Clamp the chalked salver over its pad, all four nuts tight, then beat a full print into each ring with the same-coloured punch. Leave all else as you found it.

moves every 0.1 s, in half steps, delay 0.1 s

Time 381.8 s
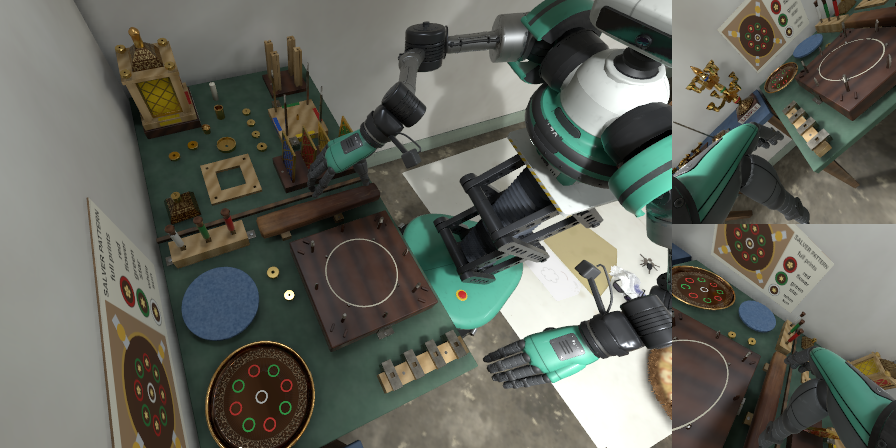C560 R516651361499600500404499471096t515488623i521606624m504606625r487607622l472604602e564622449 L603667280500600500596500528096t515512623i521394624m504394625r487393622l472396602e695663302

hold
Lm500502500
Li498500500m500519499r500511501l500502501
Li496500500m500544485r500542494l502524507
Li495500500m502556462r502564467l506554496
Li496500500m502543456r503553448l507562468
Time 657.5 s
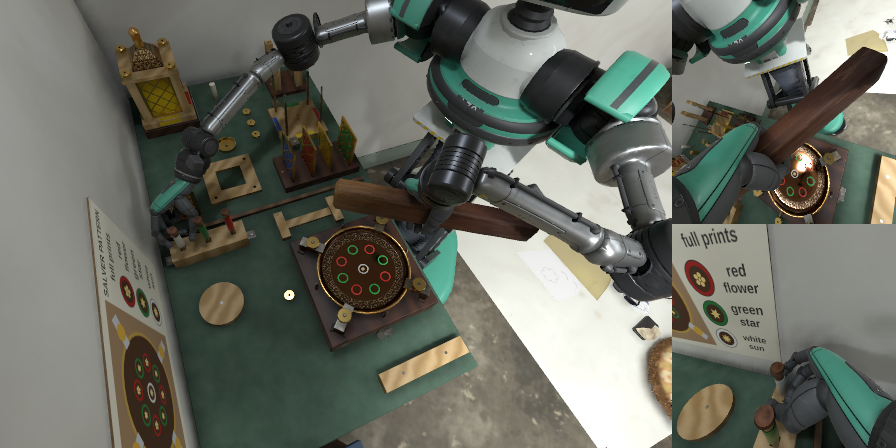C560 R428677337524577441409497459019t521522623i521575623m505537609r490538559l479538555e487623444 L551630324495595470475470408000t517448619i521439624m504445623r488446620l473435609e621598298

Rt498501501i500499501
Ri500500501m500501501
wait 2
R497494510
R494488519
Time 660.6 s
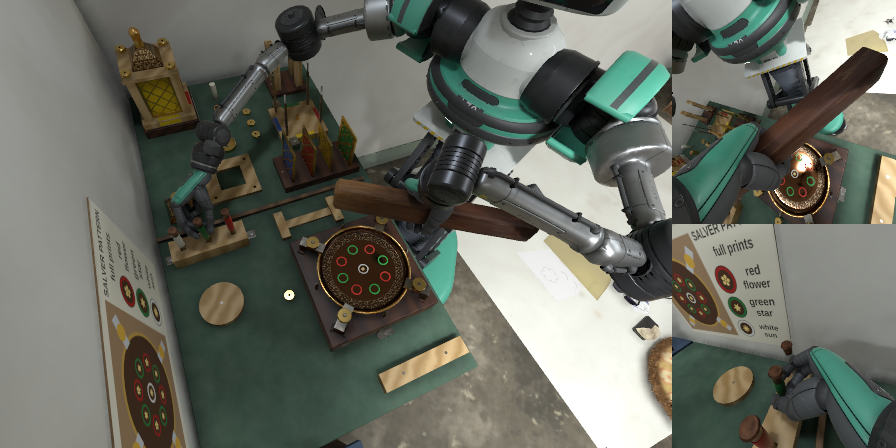C560 R439677343535571438413500451002t517535625i522563624m505540610r490538559l479538555e487624455 L551630324495595470475470408000t517448620i521439624m504445623r488446620l473435609e621598298

Rt501509498i499488496
Rt501513496i499488495m500501499
Rt501519494
Rt502524491i499490496m500502500
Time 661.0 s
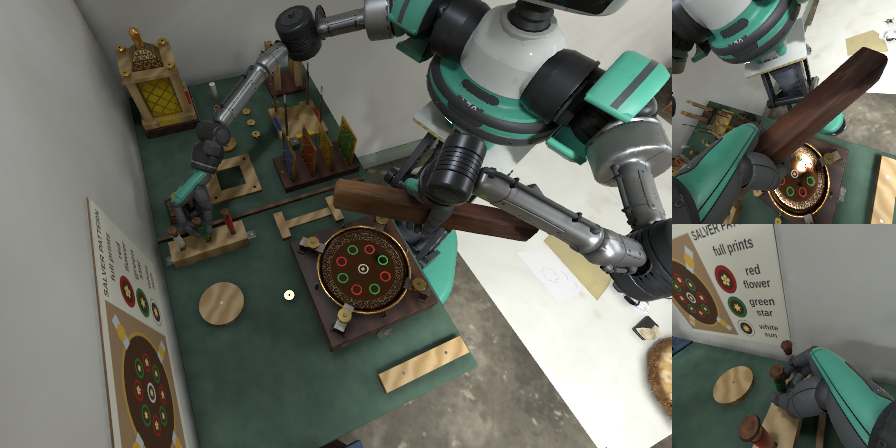C560 R439677343535571439413500451000t518537625i522560623m505539609r490538559l479538555e487624455 L551630324495595470475470408000t517448620i521439624m504445623r488446620l473435609e621598298

Rt502527488m500502502
Rt502528486
hold
R500496500
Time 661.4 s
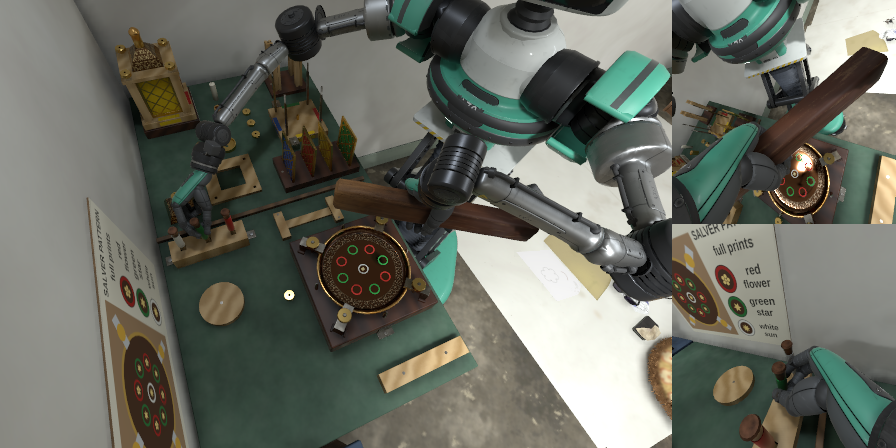C560 R439677343535571439413501451000t519542624i523562624m505541609r490538559l479538555e488624455 L551630324495595470475470408000t517448620i521439624m504445623r488446620l473435609e621598298

R498484499t498501499m500499502e495486503
R498468499t497501499m500498501 L501498503500498500500
R498448499t496501499m500497501 L503498505500496500500
R504436499t496506498m500499502 L505498506500494500500
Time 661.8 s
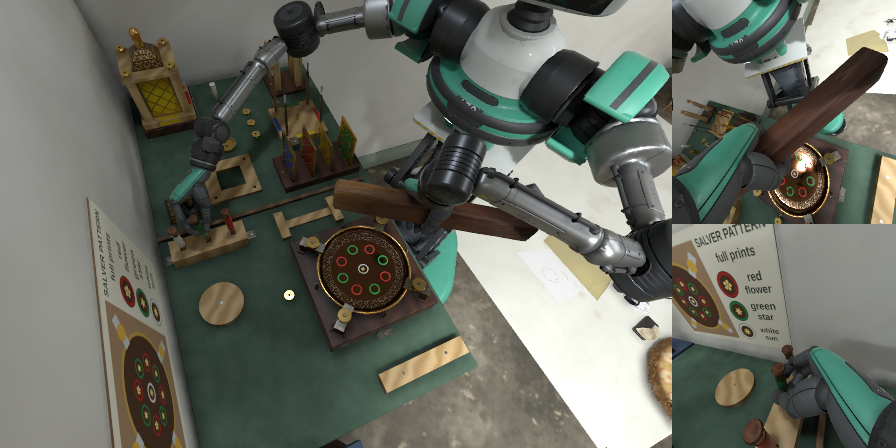C560 R439673343535571439413500451000t518538624i522560623m505538608r490538559l479538555e487622456 L551630324495595470475470408000t517448620i521439624m504445623r488446620l473435609e621598298

R516422495500498500500t496510497m500503504 L506496506500492500500
R532416491500494500500t496515495m500507505 L506498508500490500500
R553420485499488502500 L505498510502488501500
R572432479499484502500 L507498511502486501500
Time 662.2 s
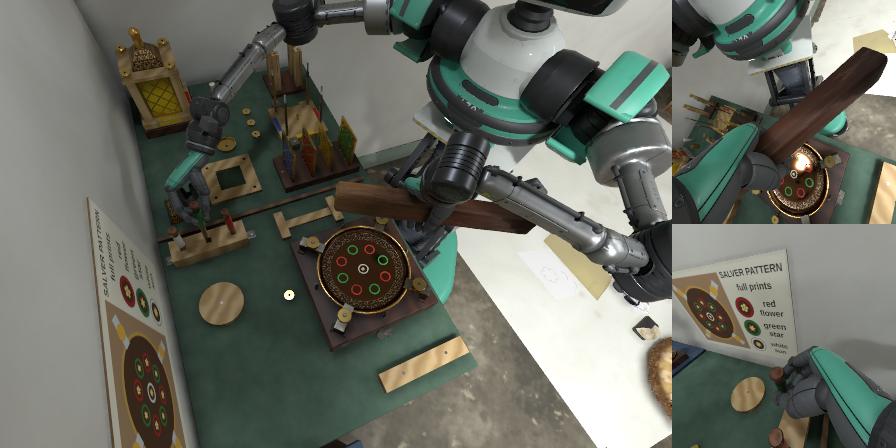C560 R443658342536571439414500449000t517539624i523560623m505538609r490538559l479538555e486617459 L552631325497595470481470407000t517448620i521439624m504445623r488446620l473435609e622598298

R588456473497480501500t503508498m501503501 L509498511502484501500
R597478472497478501500t504511497m501504502e499492502 L509500511500484500500
R601494471499476502500t506515495e499496497 L508500513500484500500
R603496472499478502500t504517493m499505504e499500491 L507498513500484500500
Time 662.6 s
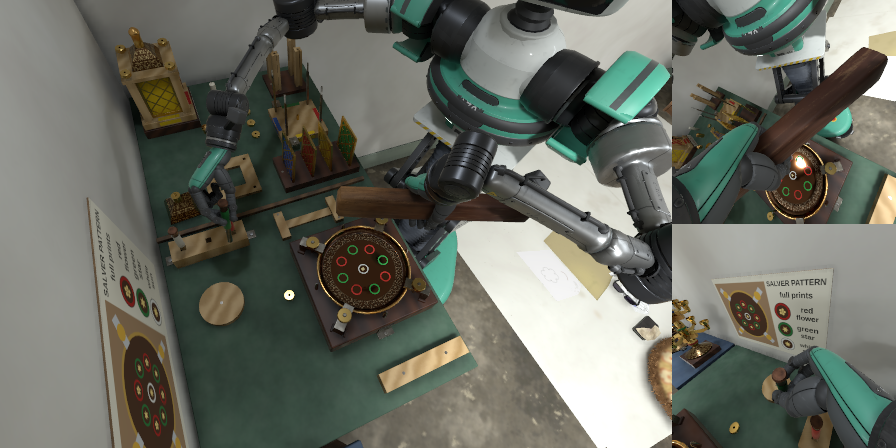C560 R462650337543571444422498438000t519540624i523560623m506540609r490538559l479538555e485614461 L554631327500595470491470405000t517448620i521439624m504445623r488446620l473435609e625599298

R604502470499478502500t502517493m499504505e499506489 L507498513502484501500
R604498470497478501500t499517492e499506483 L507498511502484501500
R604500470497476501500e498508479 L507500511500486500500
R603498472497476501500t493500499m500497499e498508474 L505498510500488500500
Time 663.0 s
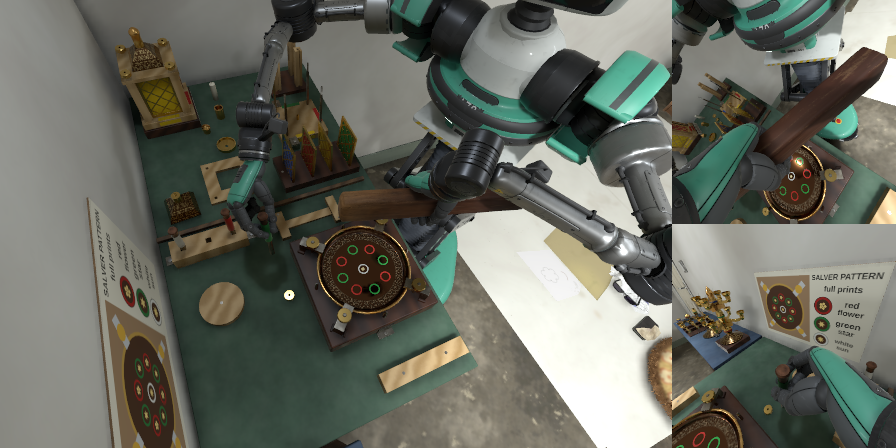C560 R483650331550571451432496426000t522543623i523562624m505541610r490538559l479538555e485614459 L555631329504595470502470405000t517448620i521439624m504445623r488446620l473435609e627599298

R601500471499478502500t490500499m500496498e497508470 L504498508500492500500
R599502473499478502500t487502498m500495498 L503498505502494501500
R593510473499480502500t487508496 L503496503502496501500
R583520476497482501500t491514495m500502504 L503496503500496500500
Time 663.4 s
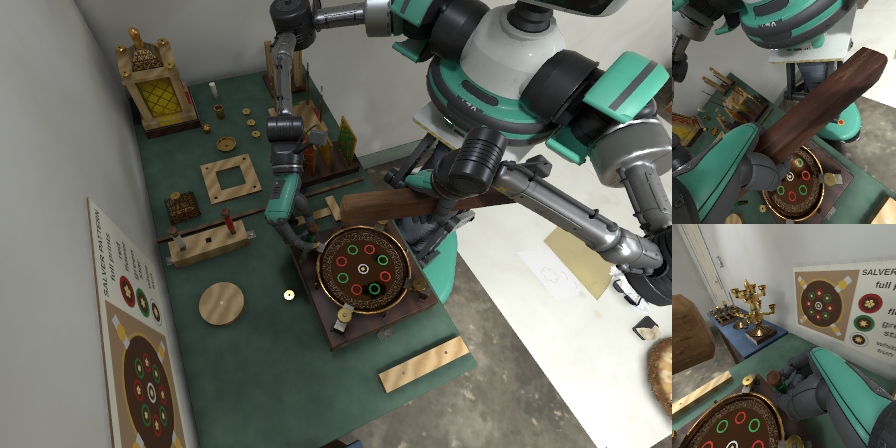C560 R502651327555572458443495418000t516537625i522558623m505537607r490538559l479538555e485616453 L556632331506595471507470405000t517448620i521439624m504445623r488446620l473435609e628599297

R571532481497484501500t494518494m500507506
R562538484500486500500
R546534487500490500500
R530524493500494500500t505506498m501502502
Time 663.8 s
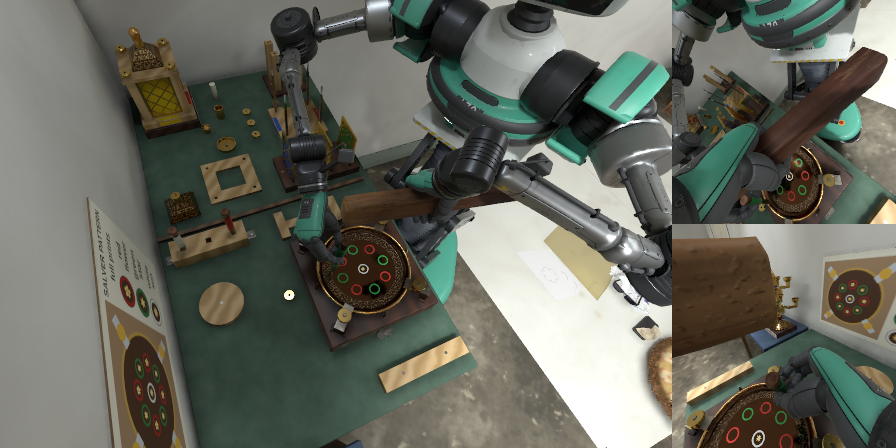C560 R519658322560572465455494411000t514538625i523559623m505538608r490538559l479538555e486621446 L556632331506595470509470405000t517448620i521439624m504445623r488446620l473435609e628599297

R516512497t508510497m501503503
Rt510514495m500504504
Rt508517493m499506505
R499498502t504517492m498507506
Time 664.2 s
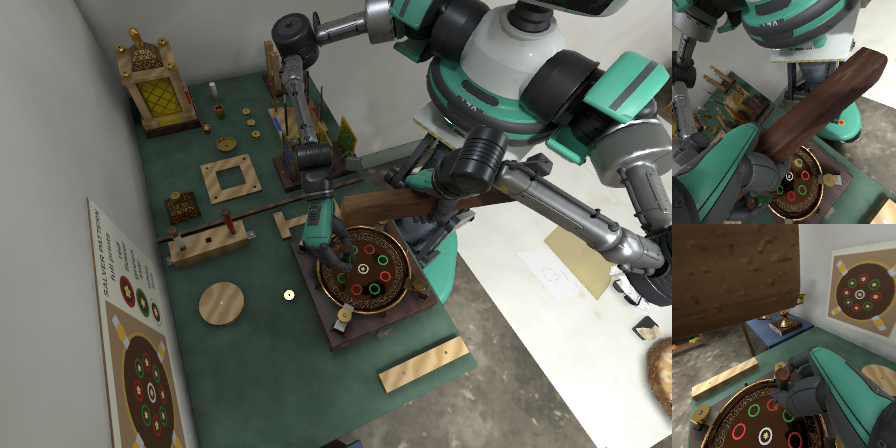C560 R522660321560572466456494410000t522542624i522560623m506539609r490538559l479538555e487623444 L556632331506595470509470405000t517448620i521439624m504445623r488446620l473435609e628599297

Rt497515493
R499498502501500503500 L503490499502500501500
R500498500505500504500 L504484495
R503498499513500506500 L505480491502500501500
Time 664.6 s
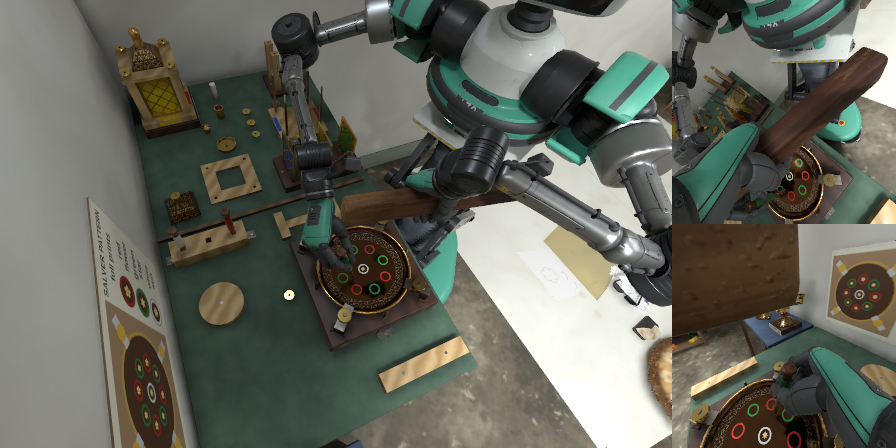C560 R521660322560573466456495410000t526547622i523561624m505542611r490538559l479538555e487623444 L557631331506596471509471405000t517448620i521439624m504445623r488446620l473435609e628599297

R503498499518500510500 L507480492
R503500499522500511500e496476472
R502502501522500511500 Ll499502499
R502500501517500507500
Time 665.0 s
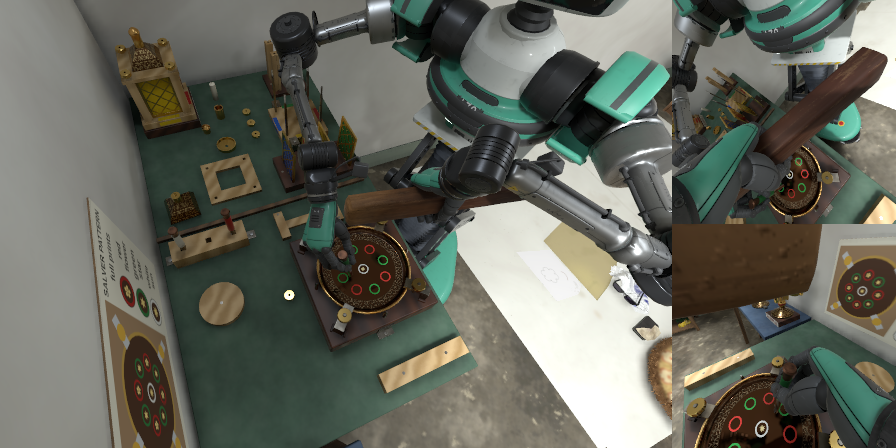C560 R521661322555580476456503410000t525547622i523561624m505543611r490538559l479538555e486620440 L557628329506596471509471405000t517448620i521439624m504445623r488446620l473435609e629598297

R502500501511500506500
L500496500
hold
L500496500502500501500
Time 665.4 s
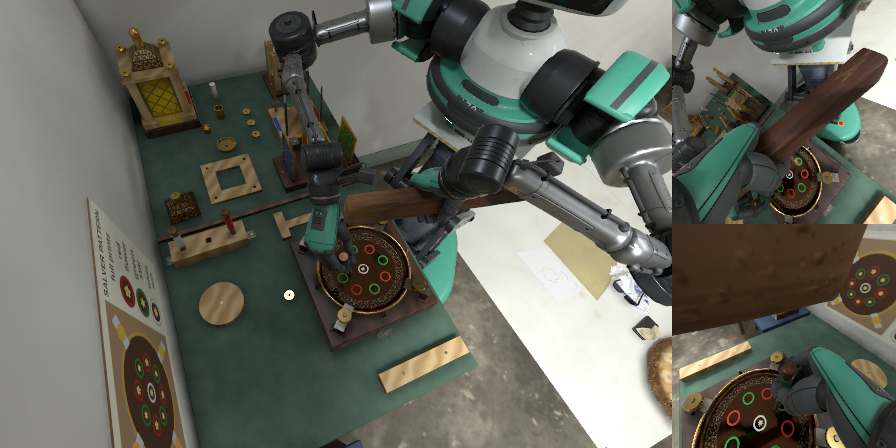C560 R522661322552583482456508411000t525547622i523561624m505543611r490538559l479538555e486617436 L557628329506596471509471405000t517448620i521439624m504445623r488446620l472435608e629598297

L501496503
hold
R500502500
R500504500
R501506503
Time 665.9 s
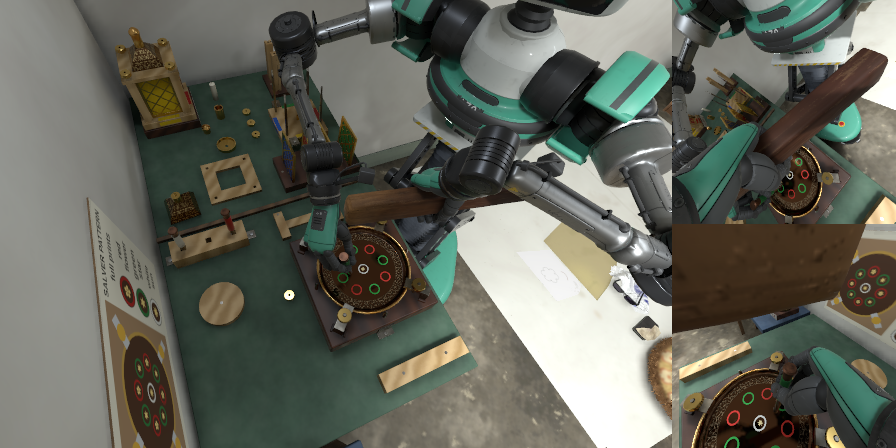C560 R522661322552583481456508411000t525547622i523561624m505543611r490538559l479538555e486618436 L557628329506596472509472405000t517448620i521439624m504445623r488446620l472435608e629598297

R501506503 Ll501502500
R501506503
R500506500
R500506500
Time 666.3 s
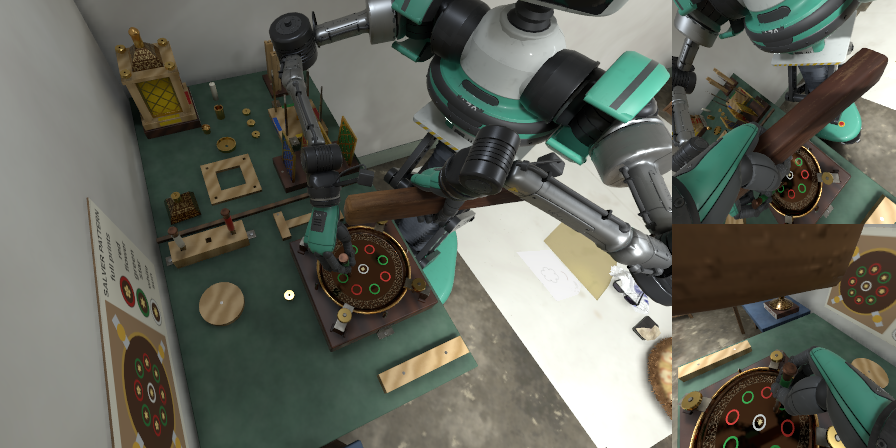C560 R522663322552583481456508411000t525547622i523561624m505543611r490538559l479538555e486618436 L557628329506596472509472405000t517448620i521439624m504445623r488446620l473435609e629598297

R500506500
hold
Rt490495502m500496497
Rt483491503m500494496
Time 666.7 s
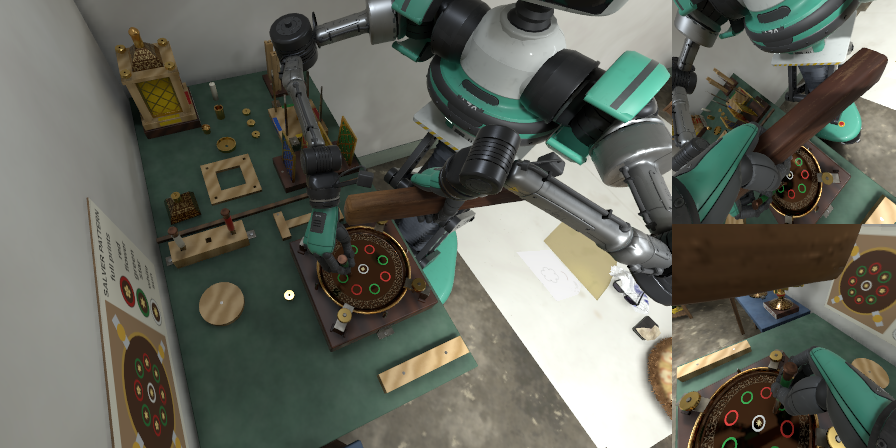C560 R521664322552583481456507411000t526547621i523561624m505543611r490538559l479538555e486619436 L557628329506596472509472405000t517448620i521439624m504445623r488446620l473435609e629598297

Rt477490502m500492495
R501502503t477495499m499494496
Rt483507496m499499500
R499502502t495512496m500504502
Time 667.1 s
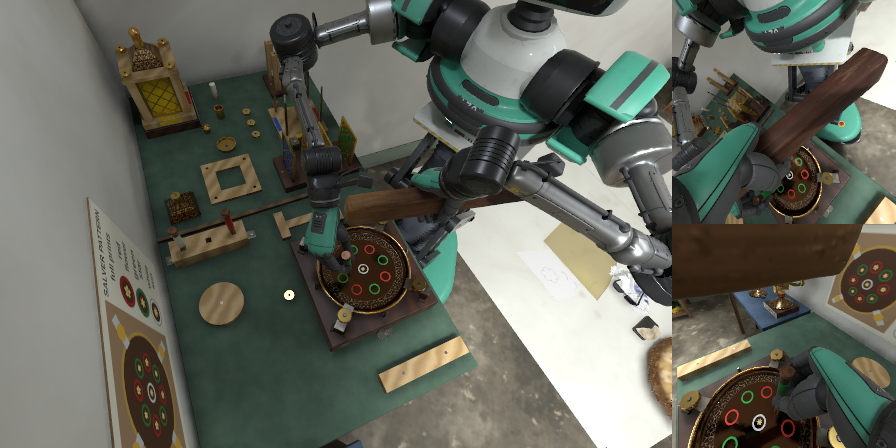C560 R522664322552583481456508411000t513532626i522556622m505535607r490538559l479538555e486619436 L557628329506596472509472405000t517448620i521439624m504445623r488446620l473435609e629598297

Rt503512497m501505503
R500502500t506515496
Rt509523492m500506505
R502502501t509527489m499509507
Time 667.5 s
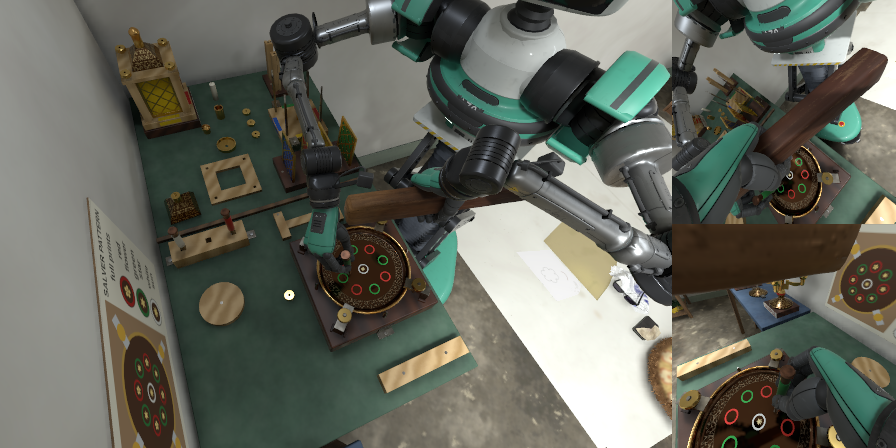C560 R522664322552583481456508411000t515533626i522557622m505537607r490538559l479538555e486619436 L557628329506596472509472405000t517448620i521439624m504445623r488446620l473435609e629598297

R502504501t507528488m499509508
Rt502526487
Rt494522490m500504505
R500496500 L499498504
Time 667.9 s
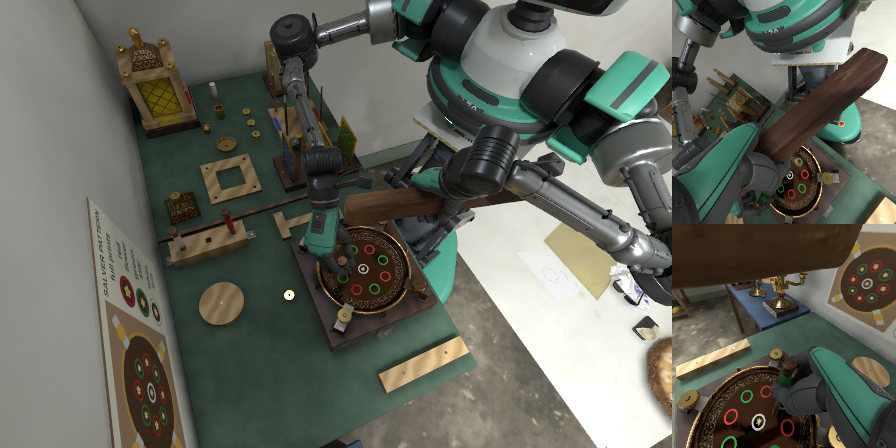C560 R522665322552583481456508411000t526547621i523563624m505543612r490538559l479538555e486619436 L557628329506596472509472405000t517448620i521439624m504445623r488446620l473435609e629598297

R500492500 L496500507501498498500
R502490501496500505500t485492502m500493495 L494502511
R502488501490500512500t477488502m501491493 L494502511
R503492503486500517500t476484501m501491491 L497500510502500501500
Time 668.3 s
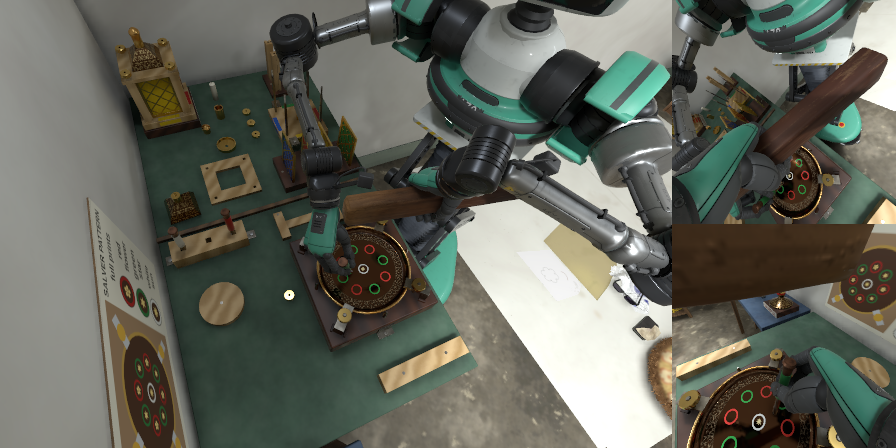C560 R522664322551584481456507411000t526546622i523563624m505543612r490538559l479538555e486619436 L557629330507596472509472405000t517448620i521439624m504445623r488446620l473435609e628598297

R503496503484500518500t478493497m501495494 L501498504
R504500501486500519500t493504498m500501500
R502500501486500517500t501510499m500503504
R502498501491500510500t510514499i500496498m500504505
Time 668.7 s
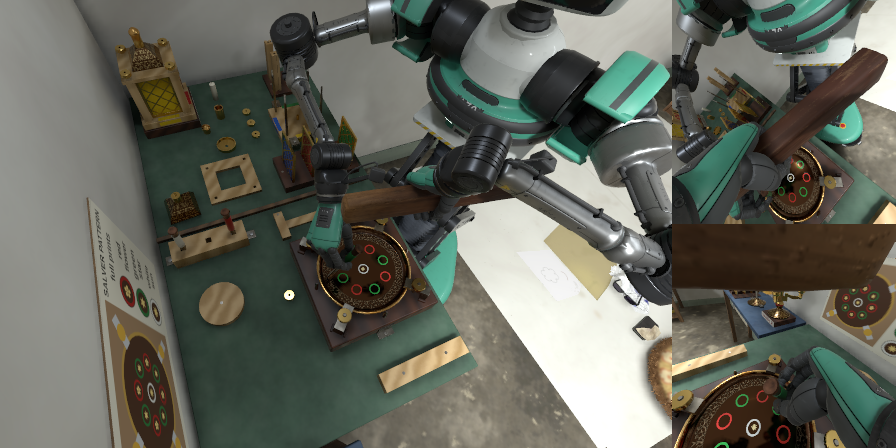C560 R522664322541587472456492411001t507528625i521552620m506536605r490538559l479538555e486620439 L556629331507596473510472404000t517448620i521439624m504445623r488446620l473435609e628598297

Rt510514498i499495497
Rt508515497
Rt511525492m499502503
R499498502499500502500t512529489m499503504 L499496502
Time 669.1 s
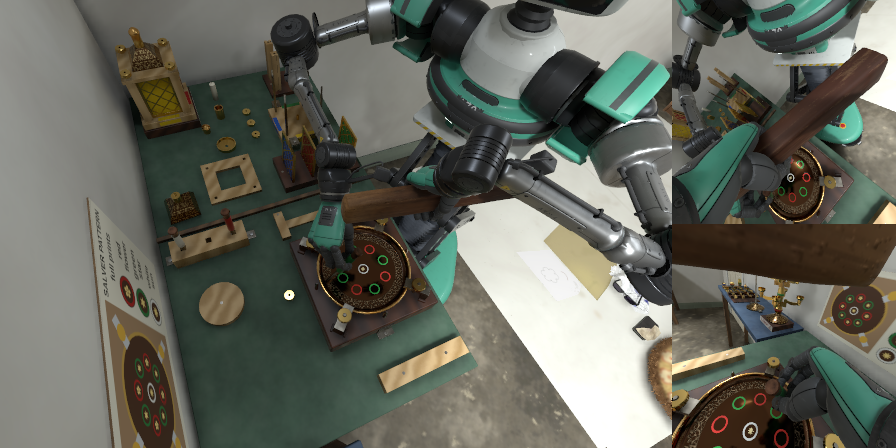C560 R522663322537587469457487411001t514531626i521554621m506539608r490538559l479538555e487621440 L556629331507596473510472404000t517448620i521439624m504445623r488446620l473435609e628598297

Rt511529488m499504505 L499494504
R499496502497500501500t509529487m500503503 L499494504498500499500
R499496502497500501500t504529486m500502501
Rt498527487m500501499
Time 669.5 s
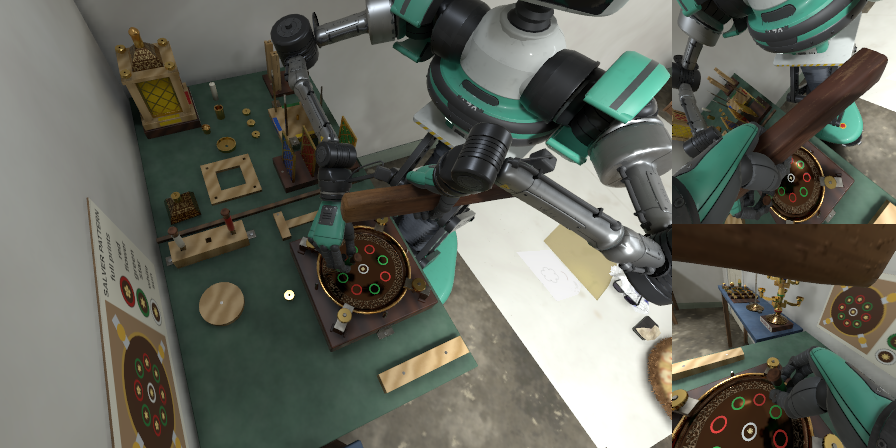C560 R522663322536587468457485411000t524540624i521561623m505541611r490538559l479538555e487621440 L556629331507596472510472405000t517448620i521439624m504445623r488446620l473435609e627598297

hold
Rt486494503m500498499
Rt479492502m500496499
Rt477491502m500495500
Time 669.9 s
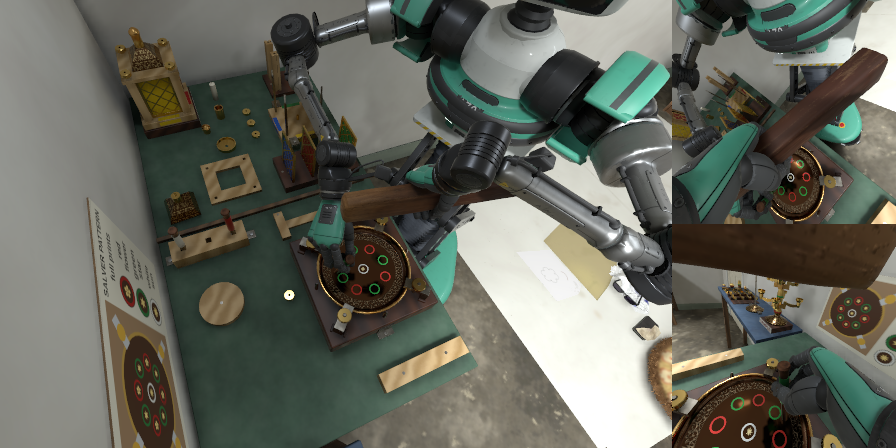C560 R522663322536587467457485411000t525547622i522563623m506541609r490538559l479538555e487621440 L556629331508596472509471405000t517448620i521439624m504445623r488446620l473435609e627598297

R500502500t478495498
R500504500t492504498m499503505
R502504501t499508498m500509507
R502496501t502509498m500508506
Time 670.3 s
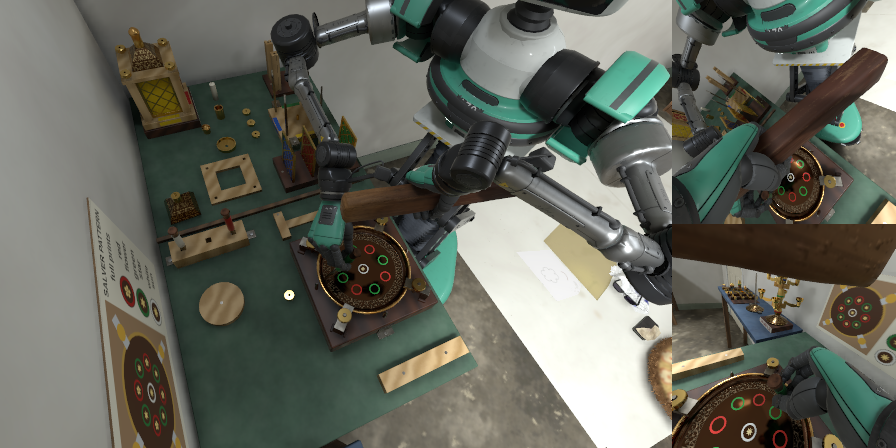C560 R521664322536587467457485411000t514533626i521556621m505534607r490538559l479538555e487622440 L556629331508596472509471405000t517448620i521439624m504445623r488446620l473435609e627598297

R502494501t506517495m501508505
Rt508524491m502508505
Rt507528488
Rt505529486m502508505
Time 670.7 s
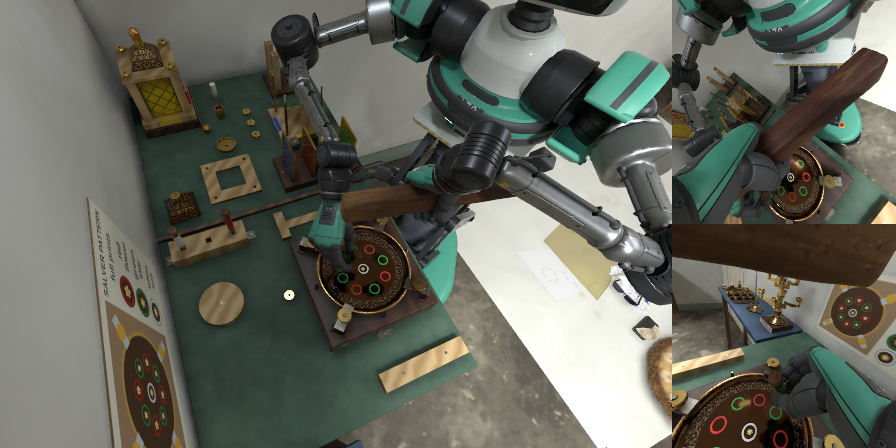C560 R522663322536587467457485411000t518536625i522558622m503538608r490538559l479538555e487622440 L556629331508596472509471405000t517448620i521439624m504445623r488446620l473435609e627598298

Rt503529485m501508506
Rt499528486
R499502502t497526487m500505505
Rt495522490m500501504
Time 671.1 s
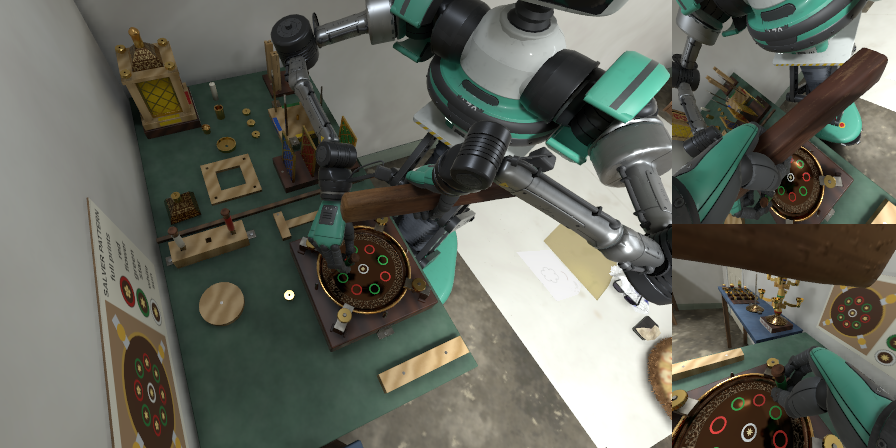C560 R522663322536587467457484411000t522542623i522563623m505542610r490538559l479538555e487622440 L556629331508596472509471405000t517448620i521439624m504445623r488446620l473435609e627598298

R499506502t494520492m500498502
R500508500t494517494m501495500
hold
hold
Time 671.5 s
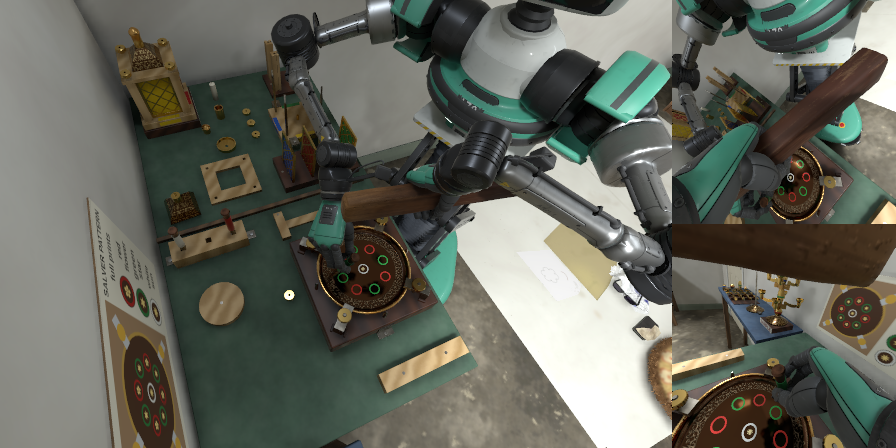C560 R522663322536587467457484411000t520541624i522562623m505540610r490538559l479538555e487622440 L556629331507596472509471405000t517448620i521439624m504445623r488446620l473435609e627598297

Rt500503498m499502500
Rt501504497m499504500
Rt501505496m499506500
Rt501511495m500507503
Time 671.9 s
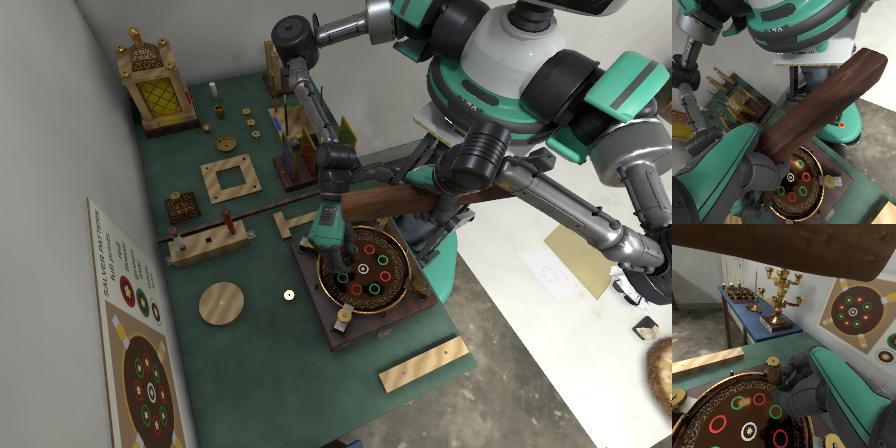C560 R522664322536587467457485411000t518538625i521560623m505538608r490538559l479538555e487622440 L556629331508596472509471405000t517448620i521439624m504445623r488446620l473435609e627598297

Rt501516493m500508506
R500502500t501520493m499506506
R500504500
R499504502t503519494m500497501
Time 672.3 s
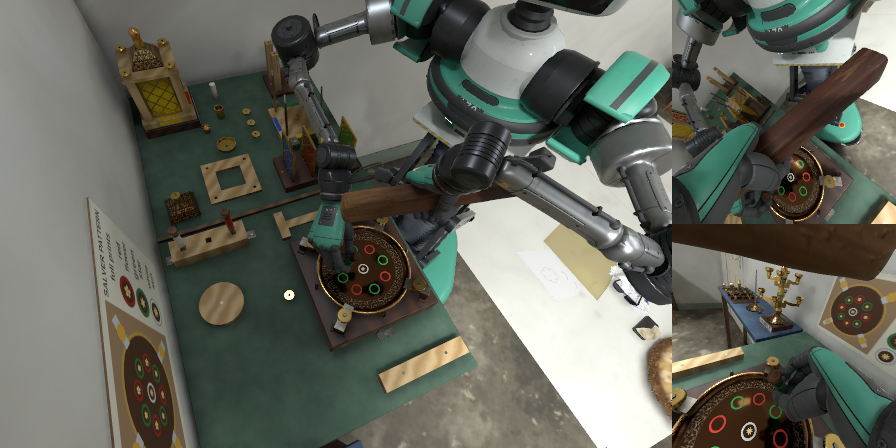C560 R522664322536587467457485411000t518538623i521559622m505541607r490538559l479538555e487622440 L556629331508596472509471405000t517448620i521439624m504445623r488446620l473435609e627598297

R499504502t503517493m500494499
Rt502517493i499486494m500494499
R500498500m500494499
R497490501m500497501
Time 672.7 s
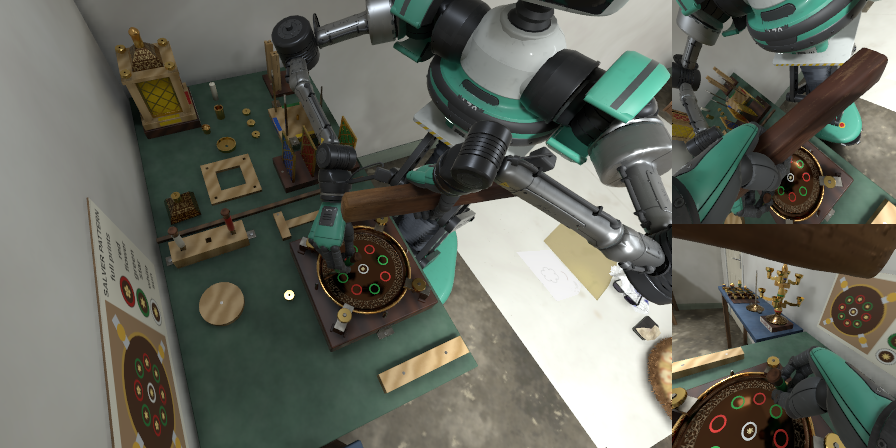C560 R522665322536587467457484411000t519540624i522560623m505538607r490538559l479538555e487622440 L556629331507596472509471405000t517448620i521439624m504445623r488446620l473435609e627598297

R497480501499500496500m500500503
R500476500502500488500
R500484500502500480500
R498492499502500473500
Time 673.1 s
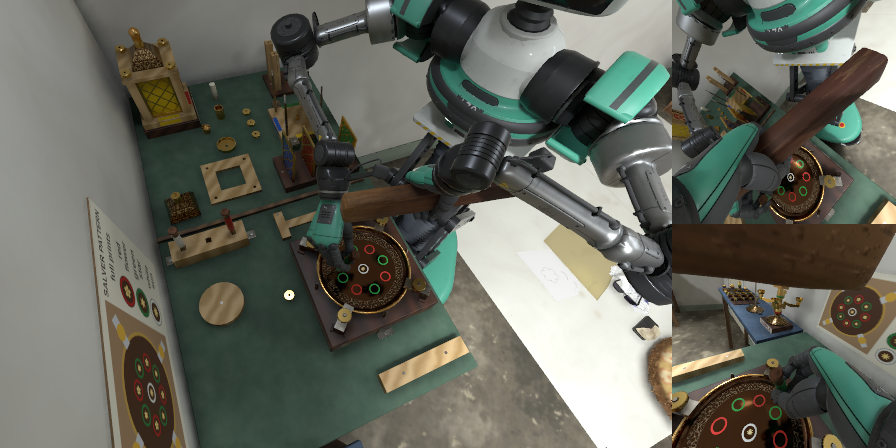C560 R521662322539586468456487411000t520539624i522560622m505536609r490538559l479538555e486621441 L556629331508596472509471405000t517448620i521439624m504445623r488446620l473435609e627598297

R497500501501500471500
R496500501503500471500
R497502501503500471500
R497500501503500471500
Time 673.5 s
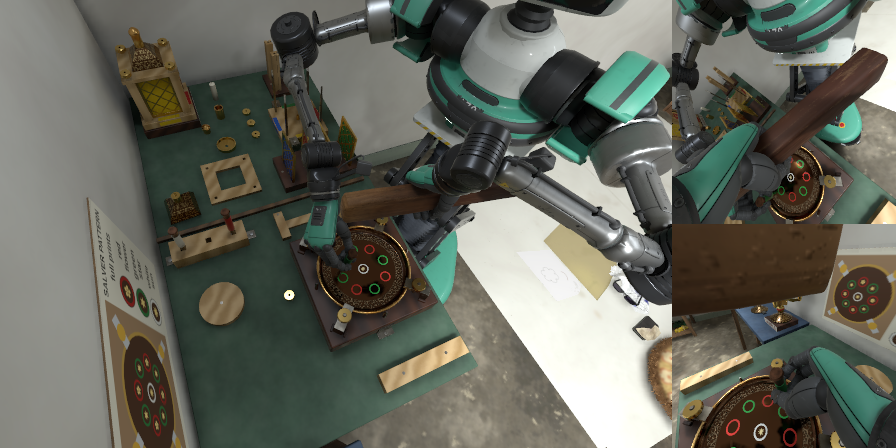C560 R521661322555578470455497411000t521539624i522560622m505536609r490538559l479538555e486621442 L556629331508596472509471405000t517448620i521439624m504445623r488446620l473435609e627598297

R497502501503500471500
R497500501502500475500
R500500500502500482500
R500500500500502487500e500500500
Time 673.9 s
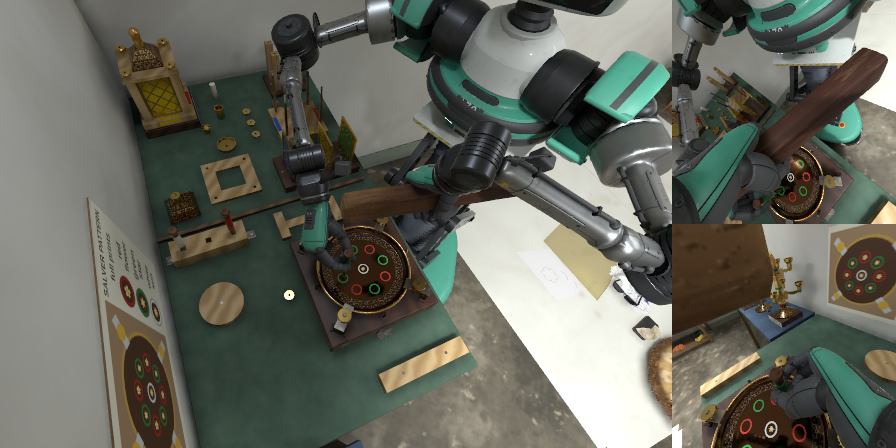C560 R521661322568568471455507411000t521539624i522560622m505536609r490538559l479538555e487623442 L556629331508596472509471405000t517448620i521439624m504445623r488446620l473435609e627598297

hold
hold
hold
hold
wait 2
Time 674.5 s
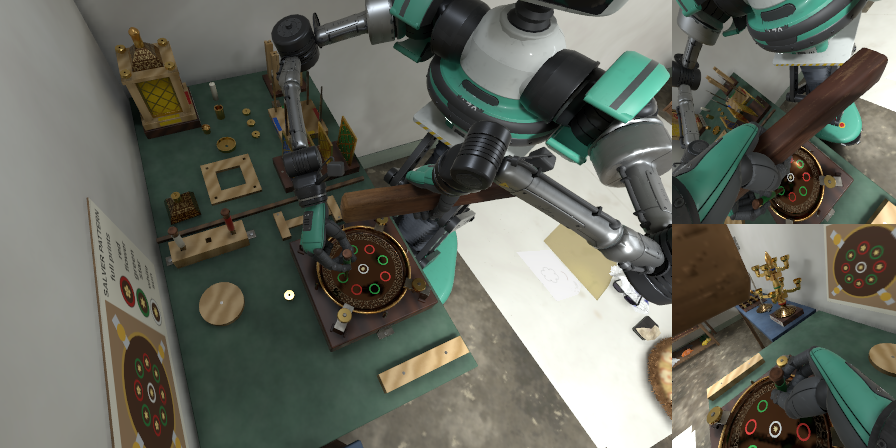C560 R521661322572562471455510411000t521539624i522560622m505536609r490538559l479538555e487623442 L556629331508596472509471405000t517448620i521439624m504445623r488446620l473435609e627598297

R501498503
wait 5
R500500500
R500504500
R502506501
R502506501
